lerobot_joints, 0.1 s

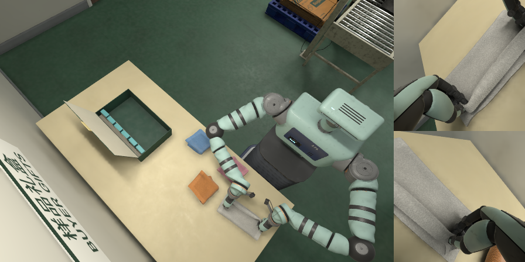R joints 65 39 -68 102 74 -94 98, 480 -74 22, -26 -2 -97, 96 10 -26, 0, tips 16 35 104, 20 47 106, 4 45 103. L joints 86 50 -99 114 74 -78 123, 442 120 22, -25 -2 -97, -96 -9 26, 0, tips 8 -40 101, 19 -46 105, 4 -46 104. Torso joints 239. Base. Camera 766 -162 1257, -34 -23 -91, -69 72 7
{"right_j1.pos": 64.5, "right_j2.pos": 39.5, "right_j3.pos": -67.6, "right_j4.pos": 101.7, "right_j5.pos": 74.4, "right_j6.pos": -93.9, "right_j7.pos": 97.7, "right_grip.pos": 0, "right_thumb_x.pos": 15.5, "right_thumb_y.pos": 34.9, "right_thumb_z.pos": 103.7, "right_index_x.pos": 19.6, "right_index_y.pos": 46.6, "right_index_z.pos": 105.6, "right_middle_x.pos": 3.9, "right_middle_y.pos": 45.0, "right_middle_z.pos": 103.5, "left_j1.pos": 85.8, "left_j2.pos": 50.4, "left_j3.pos": -98.7, "left_j4.pos": 114.1, "left_j5.pos": 74.0, "left_j6.pos": -77.7, "left_j7.pos": 122.6, "left_grip.pos": 0, "left_thumb_x.pos": 8.2, "left_thumb_y.pos": -40.4, "left_thumb_z.pos": 101.2, "left_index_x.pos": 19.0, "left_index_y.pos": -45.7, "left_index_z.pos": 105.4, "left_middle_x.pos": 3.7, "left_middle_y.pos": -45.8, "left_middle_z.pos": 104.2, "t1.pos": 238.9, "forward.pos": 0.0, "left.pos": 0.0, "turn_left.pos": 0.0}

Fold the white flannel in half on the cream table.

{"right_j1.pos": 64.7, "right_j2.pos": 39.6, "right_j3.pos": -67.6, "right_j4.pos": 102.0, "right_j5.pos": 74.7, "right_j6.pos": -94.2, "right_j7.pos": 97.9, "right_grip.pos": 6, "right_thumb_x.pos": 12.5, "right_thumb_y.pos": 25.8, "right_thumb_z.pos": 104.7, "right_index_x.pos": 18.6, "right_index_y.pos": 53.6, "right_index_z.pos": 105.6, "right_middle_x.pos": 3.9, "right_middle_y.pos": 54.0, "right_middle_z.pos": 105.5, "left_j1.pos": 85.9, "left_j2.pos": 50.4, "left_j3.pos": -98.6, "left_j4.pos": 114.2, "left_j5.pos": 74.2, "left_j6.pos": -77.7, "left_j7.pos": 122.6, "left_grip.pos": 6, "left_thumb_x.pos": 12.2, "left_thumb_y.pos": -25.4, "left_thumb_z.pos": 104.2, "left_index_x.pos": 18.0, "left_index_y.pos": -53.7, "left_index_z.pos": 105.4, "left_middle_x.pos": 3.7, "left_middle_y.pos": -53.8, "left_middle_z.pos": 105.2, "t1.pos": 238.8, "forward.pos": 0.0, "left.pos": 0.0, "turn_left.pos": 0.0}
